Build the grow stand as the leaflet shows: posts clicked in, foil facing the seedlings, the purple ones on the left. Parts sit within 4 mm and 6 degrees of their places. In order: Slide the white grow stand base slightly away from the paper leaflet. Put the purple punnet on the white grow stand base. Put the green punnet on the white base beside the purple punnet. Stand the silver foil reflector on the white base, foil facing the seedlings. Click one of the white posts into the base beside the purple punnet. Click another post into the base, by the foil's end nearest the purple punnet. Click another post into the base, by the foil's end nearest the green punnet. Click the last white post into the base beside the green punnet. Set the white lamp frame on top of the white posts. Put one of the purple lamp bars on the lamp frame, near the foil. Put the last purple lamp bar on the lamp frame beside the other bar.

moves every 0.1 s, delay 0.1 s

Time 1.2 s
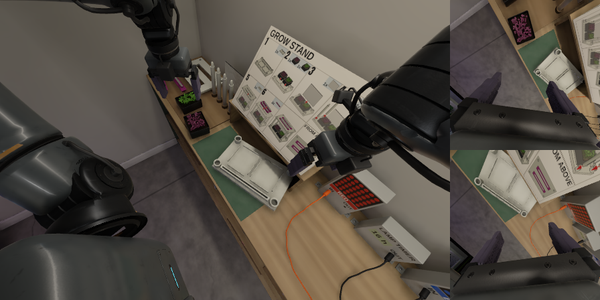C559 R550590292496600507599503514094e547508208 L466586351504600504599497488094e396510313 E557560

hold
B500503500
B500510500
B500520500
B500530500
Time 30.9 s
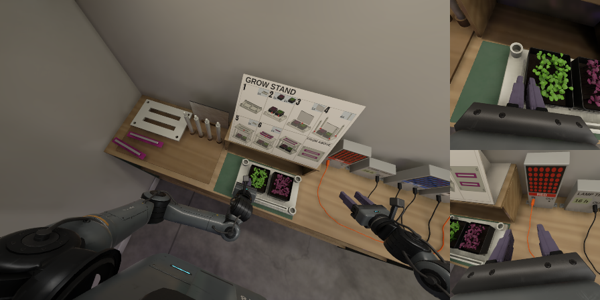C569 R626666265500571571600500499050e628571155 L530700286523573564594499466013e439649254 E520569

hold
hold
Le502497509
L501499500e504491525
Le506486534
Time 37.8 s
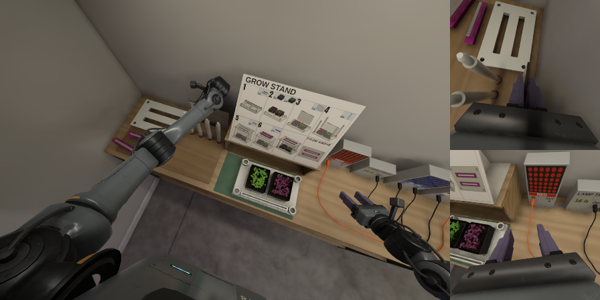C569 R626666265500571571600500499050e628571155 L465675381442579521534500594009e448618296 E520569

L500500500500500500497
hold
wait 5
Le495500502
hold
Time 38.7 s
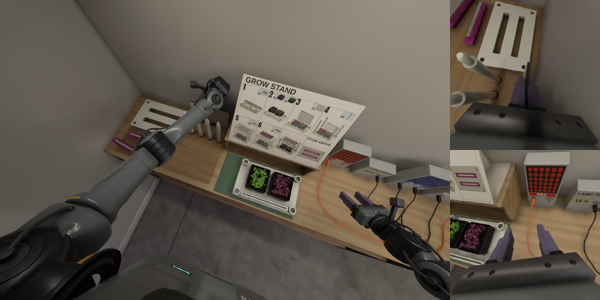C569 R626666265500571571600500499050e628571155 L465675381442579521534500594008e447618296 E520569

Le495498503
L500500500
hold
Le501494504
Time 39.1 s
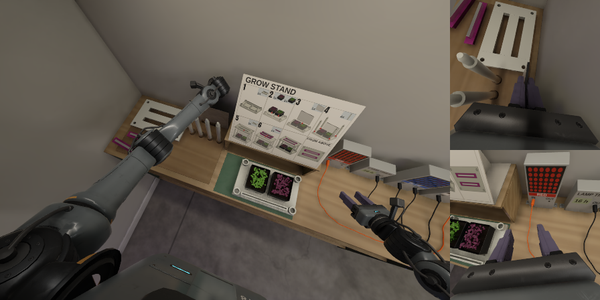C569 R626666265500571571600500499050e628571155 L465675381442579521534500594008e445618297 E520569

hold
L500492500e501494504
L500484499e498497503
L496478502500501500500e494500501
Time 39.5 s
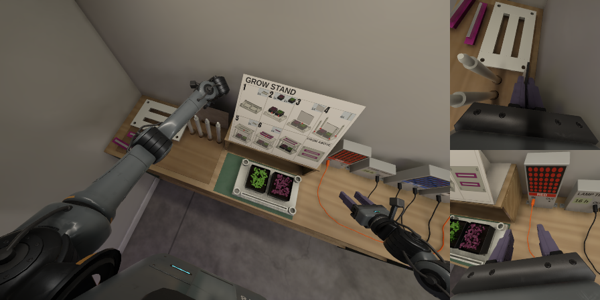C569 R626666265500571571600500499050e628571155 L465673381442579521534500594008e445615298 E520569

L491480503499502501500e490502500
L480484509500505501500e482502500
L466488516500510500500
L455490521500512500500
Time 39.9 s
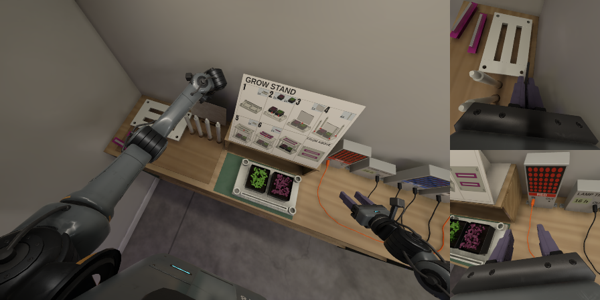C569 R626666265500571571600500499050e628571155 L459665384443578525540500592008e436616299 E520569

L452492523500513501500
L452494523500514501500
L451494523501515500500
L454494520501516500500
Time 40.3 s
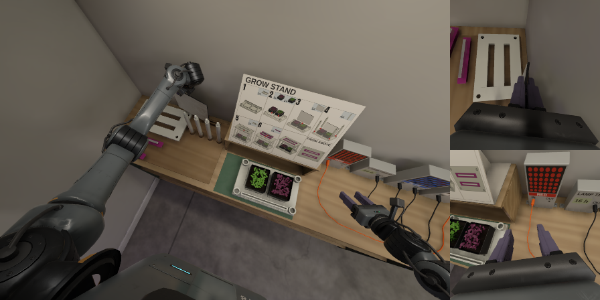C569 R626666265500571571600500499050e628571155 L437661395449578536558500581008e420614299 E520569

L458496514500516500500
L469498505500517500500
L480499497501517500500
L492502486501518500500
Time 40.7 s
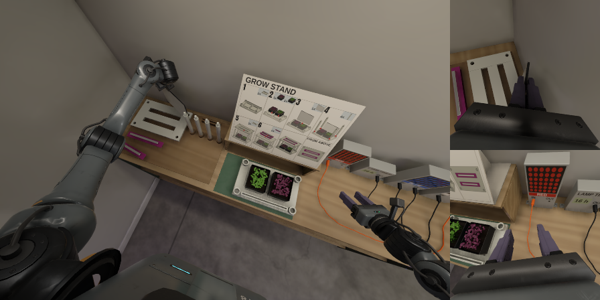C569 R626666265500571571600500499050e628571155 L421660399460578549577500564008e404613294 E520569

L502503476500518500500
L510504467500519500500
L517503460501519500500
L521502455500518500500
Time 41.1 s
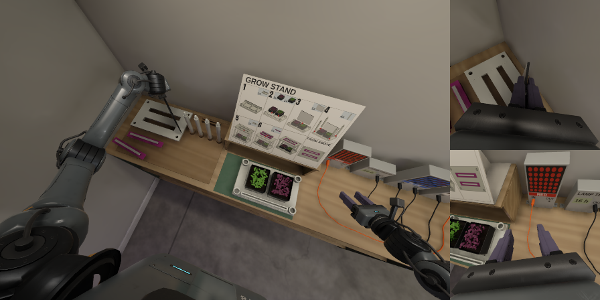C569 R626666265500571571600500499050e628571155 L423661387475577559592500539008e389616282 E520569

L524501453500518500500
L526500452501517500500e475499475
L526499451500516500500e475492479
L528498452500517499500e477486483
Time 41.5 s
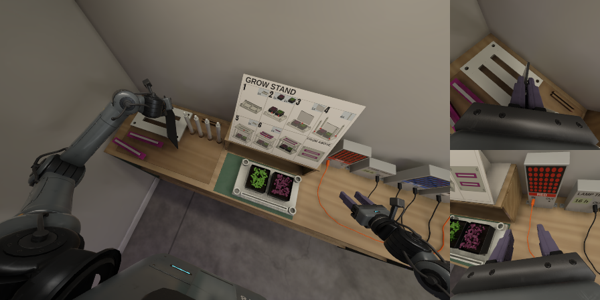C569 R626666265500571571600500499050e628571155 L433661366492576564599500512008e377615272 E520569

L529497453500517499500
L533498454500517500500
L538496458501517500500
L542495462501518499500
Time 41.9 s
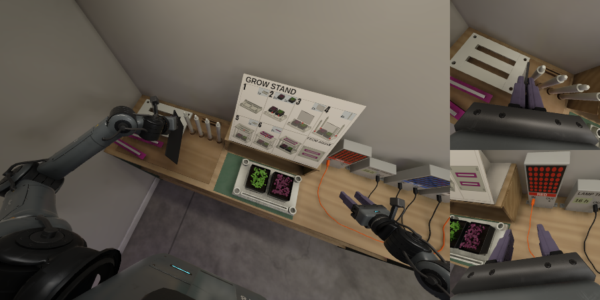C568 R621667274499571571600500501050e625572164 L441660351508576565599501487008e365611271 E520569

L544494465500518499500
L547494467500518500500
L548494469500519499500
L547495469500519499500
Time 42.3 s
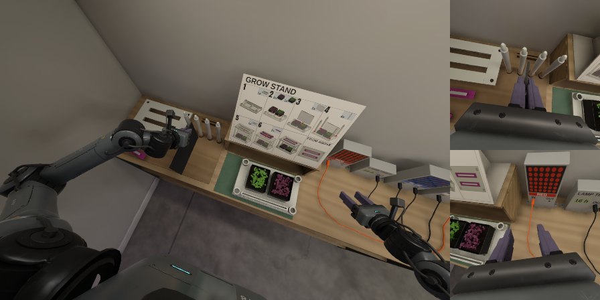C569 R626666265500571571600500499050e628571155 L467657329527575560591500458008e374615268 E520569

L547496469500519500500
L547496469500519500500
L545496470500519499500e525519506
L544496470500519499500
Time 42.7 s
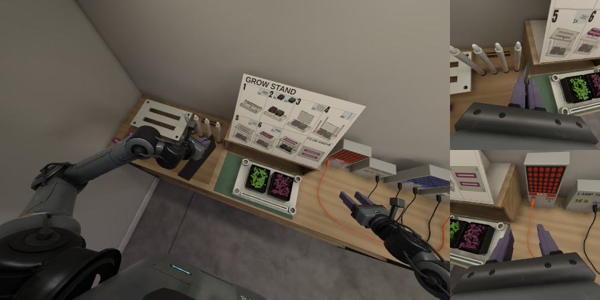C569 R626666265501571571600500499050e628571155 L488655315544575550575500434008e385623271 E520569

L545496469500519499500
L545496469501519499500
L543496468500519500500
L543496467500519500500
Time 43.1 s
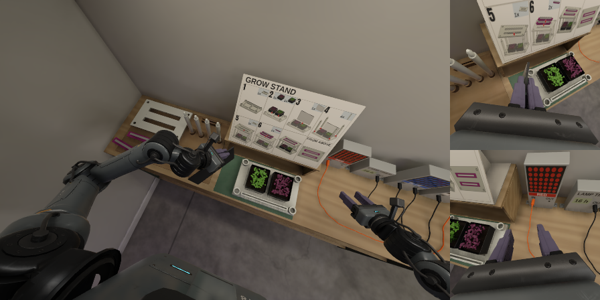C569 R626666265500571571600500499050e628571155 L508654301557574535552500415008e399630276 E520569

L543496467500519499500
L543496466500519499500
L542497466500519499500e537499516
L542499466500519499500e537497514
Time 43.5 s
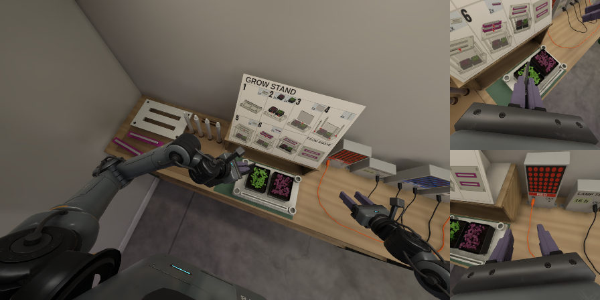C569 R626666265500571571600500499050e628571155 L527652286566573517525500403008e416632282 E520569

L542501466500519500500e540502507
L543503465499519499500
L543506465499519499500
L542511466500518499500
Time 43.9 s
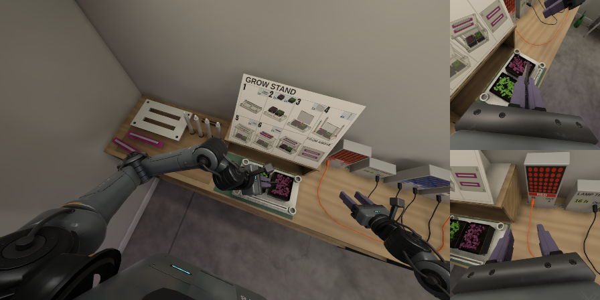C569 R626666265501571571600500499050e628571155 L546653270568573497496500400008e434633283 E520569

L541514468500518499500
L535514473500515500500
L526512480500511500500e526500493
L514508489500507500500
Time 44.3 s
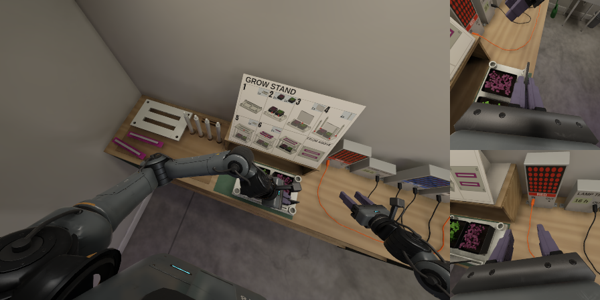C569 R626666265501571571600500499050e628571155 L563658256566573480471500404008e449633281 E520569

L505502496
hold
hold
L500503501499500500500
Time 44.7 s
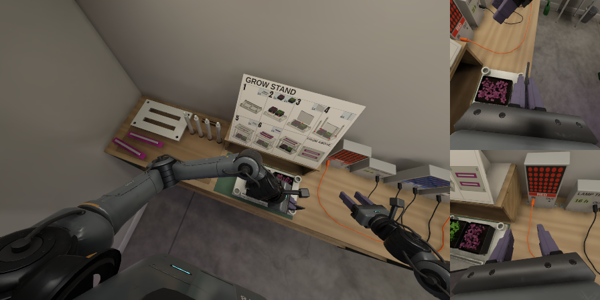C569 R626666265500571571600500499050e628571155 L566660254565573477467500406008e451633280 E520569

L500506501499501500500
L499507501
L499505500
L500503501
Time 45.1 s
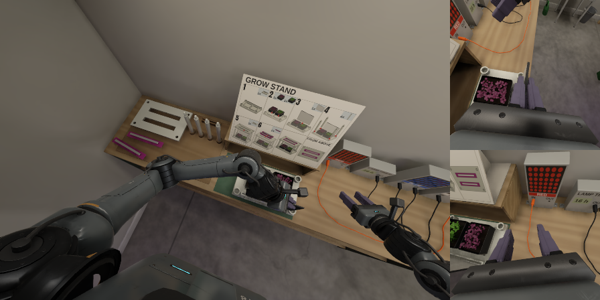C569 R626666265500571571600500499050e628571155 L565662255565572476466499406008e450634280 E520569

L501502502
L501501503
L501501503
L501501503
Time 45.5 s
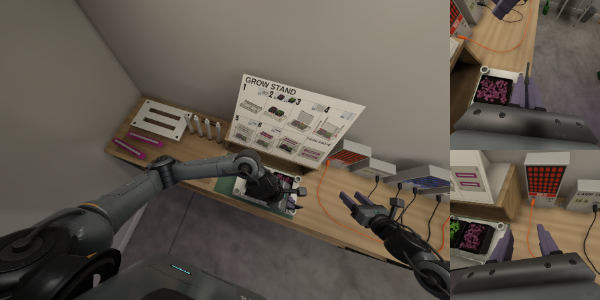C569 R626666265500571571600500499050e628571155 L566663256565572476466499406008e450634280 E520569

L500501503
L497501502
L494502501
L492502500
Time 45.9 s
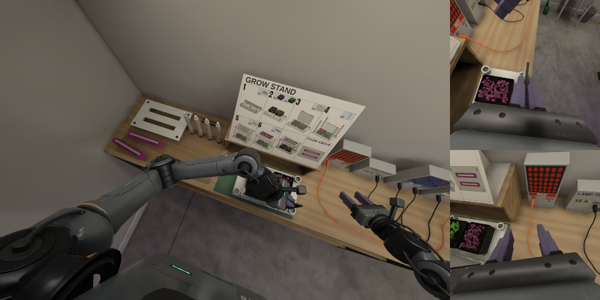C569 R626666265500571571600500499050e628571155 L565663257565572476466499406008e448634280 E520569

L493502500
L496504499501500502500
L499506499501500504500
L504507498501500505500
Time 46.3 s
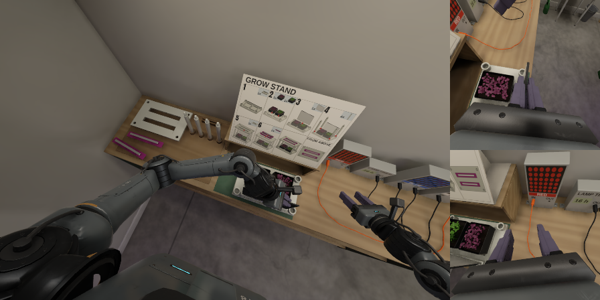C569 R626666265500571571600500499050e628571155 L563665256563574477466500406008e448634281 E520569

L506507498502500505500
L507507498502500505500
L505508498502500505500
L503505498
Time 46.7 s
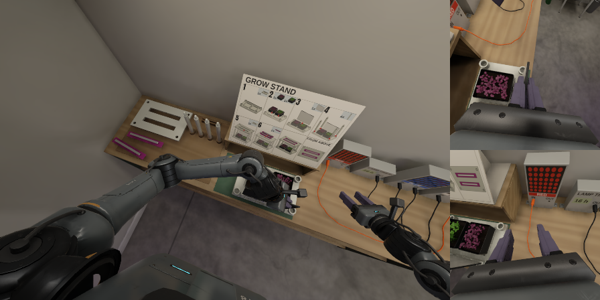C569 R626666265500571571600500499050e628571155 L565668256558579479466499406008e454632281 E520569

hold
hold
hold
L500503500
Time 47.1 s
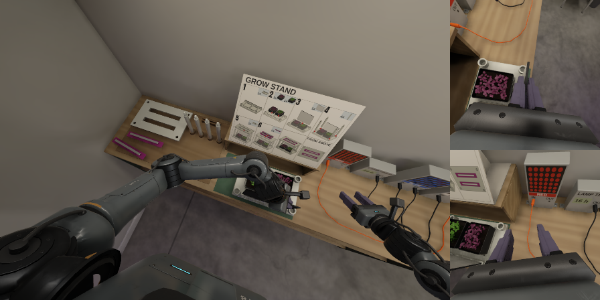C569 R626666265500571571600500499050e628571155 L566669255557580479466500406008e455632281 E520569

L500506500
L500507500499500499500
L501506500499500499504
hold
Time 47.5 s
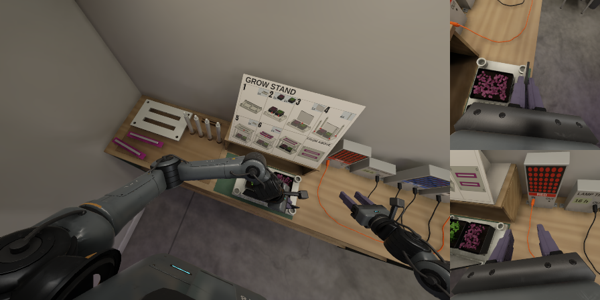C569 R626666265500571571600500499050e628571155 L566672255557579479466499406008e454633280 E520569

hold
hold
hold
hold
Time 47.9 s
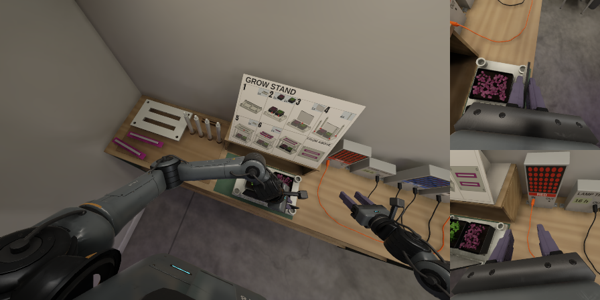C569 R626666265500571571600500499050e628571155 L566672255557579479466499406012e454633280 E520569

hold
L500500500500500500510
hold
hold
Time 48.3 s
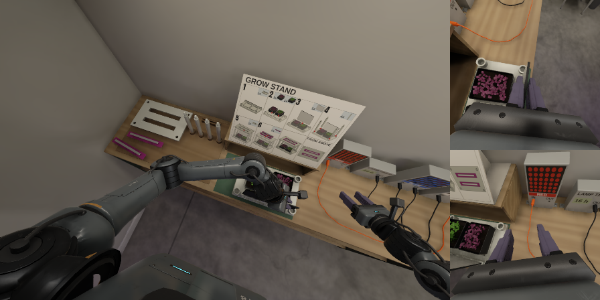C569 R626666265500571571600500499050e628571155 L566672255557579479466499406012e454633280 E520569

hold
hold
hold
L498495500
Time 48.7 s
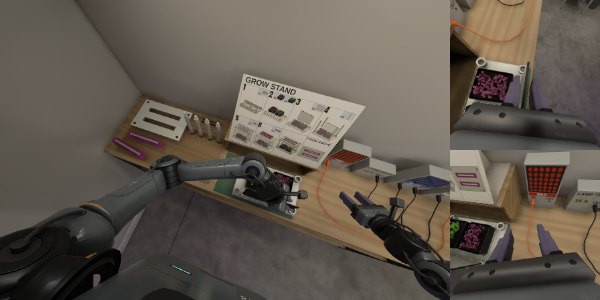C569 R626666265500571571600500499050e628571155 L566672255557579479466499406022e454633280 E520569

L496486501e500499501
L494480503
L494478502
L491482507500498500500
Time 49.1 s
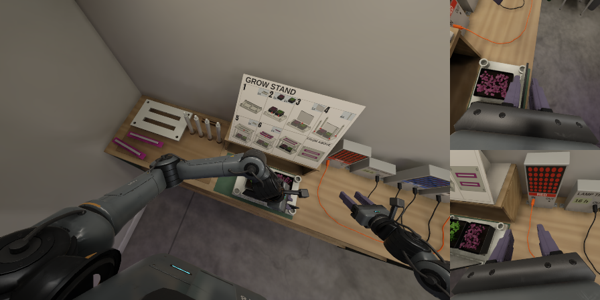C569 R626666265500571571600500499050e628571155 L564664256557579479466499406022e454631282 E520569

L486490515500493499500
L478497524500489499500
L473501531500485498500
L470502535500483498518e459508497
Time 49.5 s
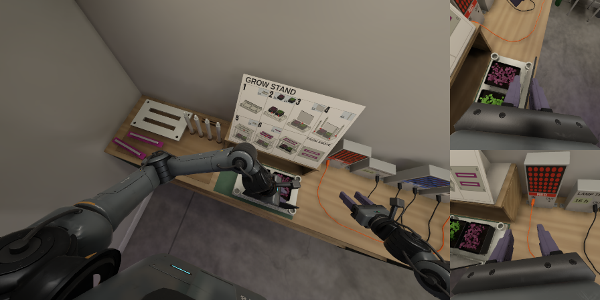C569 R626666265500571571600500499050e628571155 L555662266562578489482500402022e442632284 E520569

L468502536500482498500e459507495
L469501536500482498500e460504496
L468502536500483498500e461501495
L468502536500483499500e463500493
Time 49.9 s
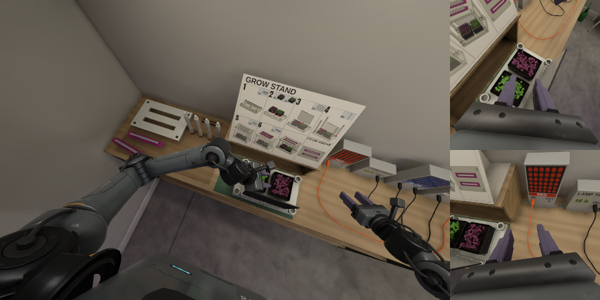C568 R621667274499571571600500501050e625572164 L535663290565576507511500401040e419635287 E520569

L468502536500482499500e464498492
L468502536501482498500
L467501535501482498500
L466501535501482499500
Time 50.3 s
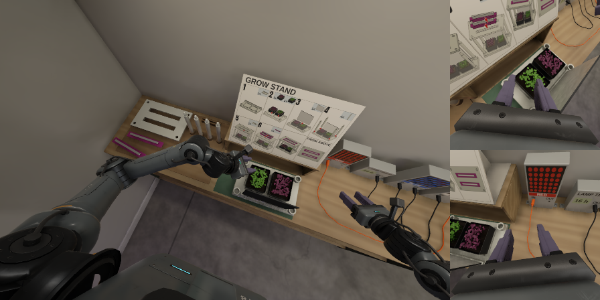C569 R626666265500571571600500499050e628571155 L526663298562574524536500407040e408633278 E520569

L466502536501483499500
L466502535501483499500
L466501535501482499500
L466502535501482499500
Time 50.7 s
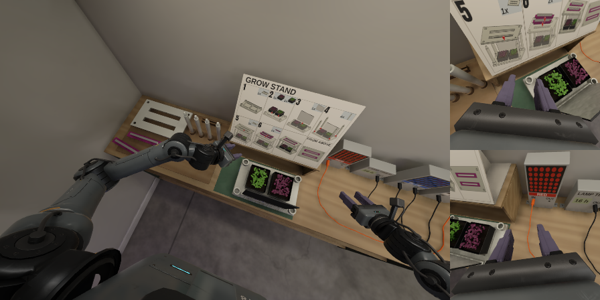C569 R626666265500571571600500499050e628571155 L511664315555573541560500420040e396629275 E520569

L465502535501482499500e481494491
L466503536501482499500e484495492
L467504536501483499500e487494495
L472503532502485499500
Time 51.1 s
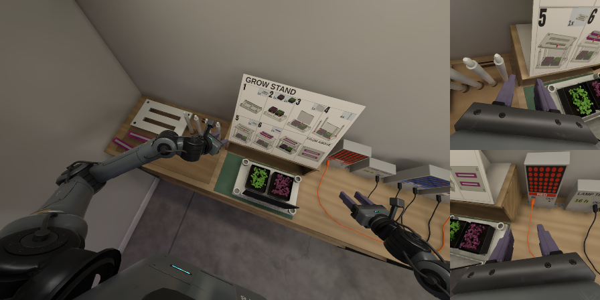C569 R626666265500571571600500499050e628571155 L495665331543572555579499439040e389626272 E520569

L479503525502488500500
L487503515501492500500
L495501507
hold
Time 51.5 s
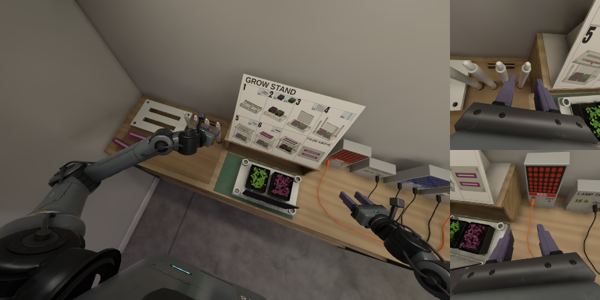C569 R626666265500571571600500499050e628571155 L489666338536571561586500450040e387625272 E520569

hold
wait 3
L501499500
hold
hold
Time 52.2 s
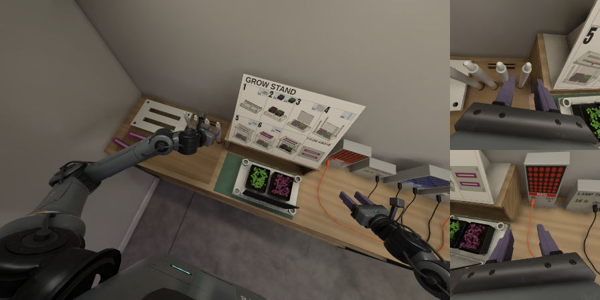C569 R626666265500571571600500499050e628571155 L489666338536571561586500449040e387625272 E520569

hold
L504505505
L507509511
L509510514
L509511514
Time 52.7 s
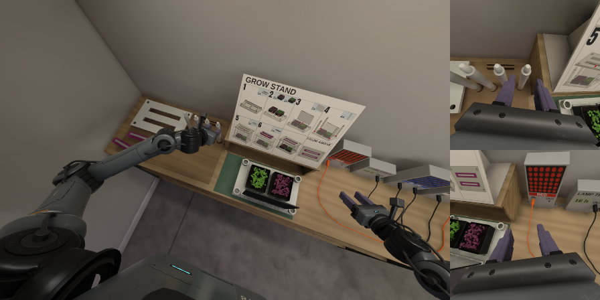C569 R626666265500571571600500499050e628571155 L491668342536571561586500449040e391626273 E520569

L508510512
L506507510
L504503505
hold
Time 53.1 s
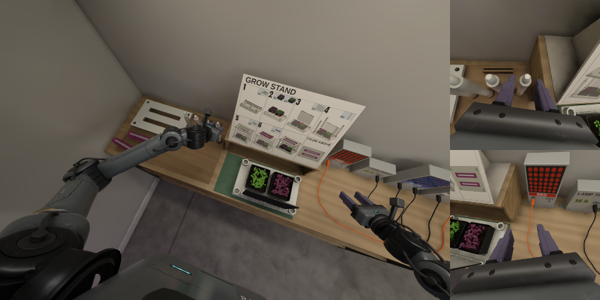C569 R626666265500571571600500499050e628571155 L495672347536571561586500449040e394628275 E520569

hold
L499500500499500500460
hold
hold
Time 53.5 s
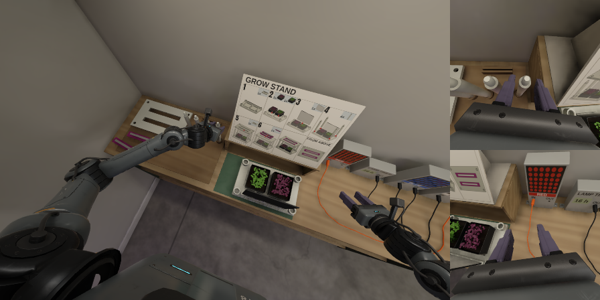C569 R626666265500571571600500499050e628571155 L495672347536571561586500449040e394628275 E520569

hold
hold
hold
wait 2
L500491500
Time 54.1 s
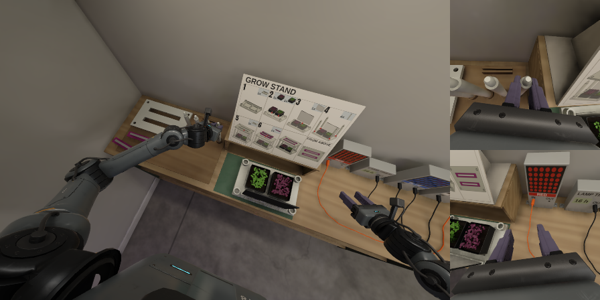C569 R626666265500571571600500499050e628571155 L495672347536571561586500449021e394628275 E520569

L500482499
L499479496500501500500
L497482489500503500500
L496484475500506500500
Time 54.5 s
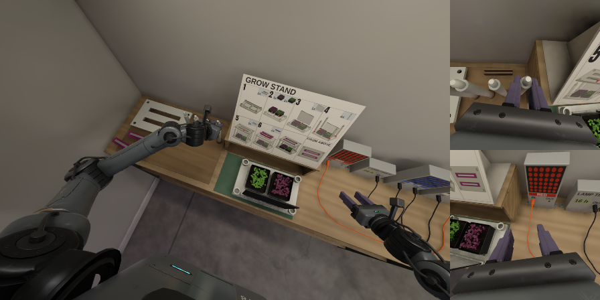C569 R626666265500571571600500499050e628571155 L494665345537571560586500448021e393627276 E520569

L496486461500509500500e481496488
L503488453500511500500
L513488452500512500500
L527488458500512500500
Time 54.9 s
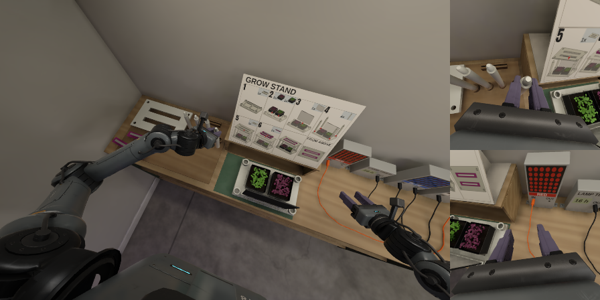C569 R626666265500571571600500499050e628571155 L494659327545571554577500436021e387625272 E520569

L538489466500512500500
L546488473500512500500
L549488477500512500500
L551489480500511500500
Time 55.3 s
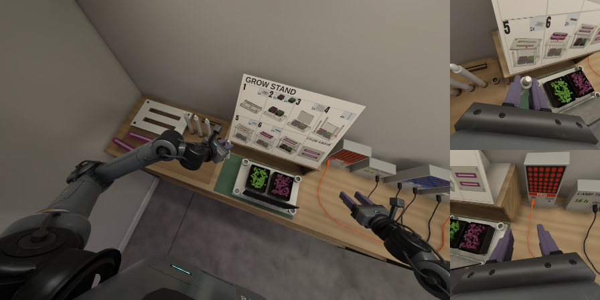C569 R626666265500571571600500499050e628571155 L512654312554571545564500423021e403631277 E520569

L551490481500511500500
L551491481499511500500e550507510
L551492481499511500500e549505507
L551494480500511500500e545501506
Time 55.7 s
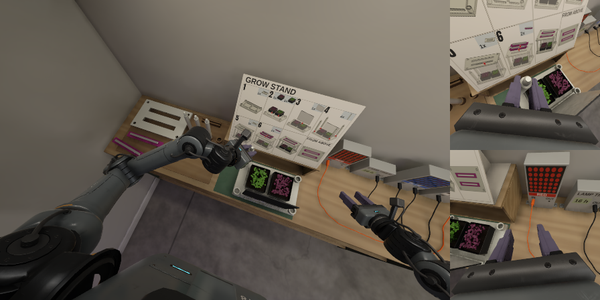C569 R626666265500571571600500499050e628571155 L534649304561571535550500414021e426634282 E520569

L551495481500510500500e544499505
L551497481500510499500
L551498482500510499500
L551498484500510500500
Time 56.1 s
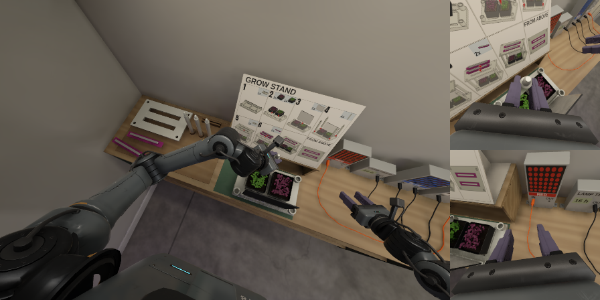C569 R626666265501571571600500499050e628571155 L558648295566571525536500407021e445632284 E520569

L552498486500509500500
L552502489500509500500e539487499
L551507491500509499500e536487497
L547516495500509499500e531487497
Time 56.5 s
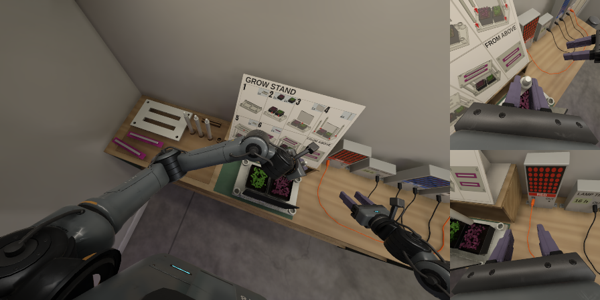C569 R626666265500571571600500499050e628571155 L581648289569571515522500402021e463625284 E520569

L539524498500508499500
L526526500500506499500
L514524501500504500500
L505516502
